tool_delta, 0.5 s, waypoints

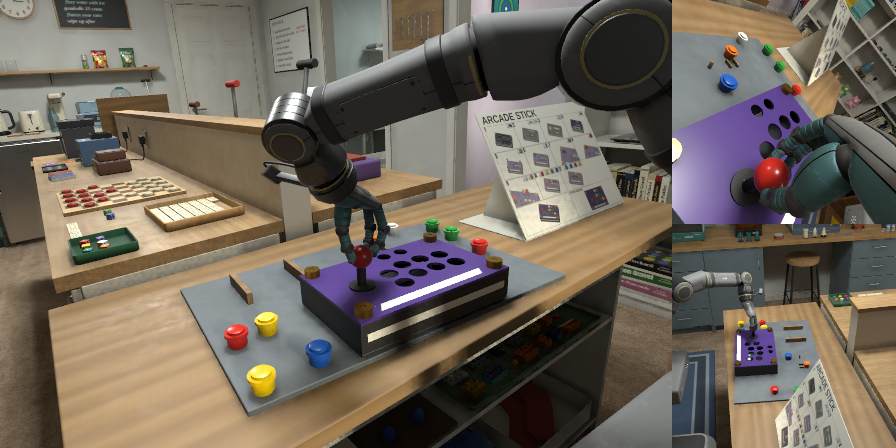R 21 236 580, 0 100 0, 77 0 64, 25, tips 10 20 104, 21 57 105, 5 58 105. Base. Camera 358, -2 31 95, 100 6 0

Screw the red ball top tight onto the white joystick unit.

R500500503500500501505t500497500i500503500m500503500 B500500500
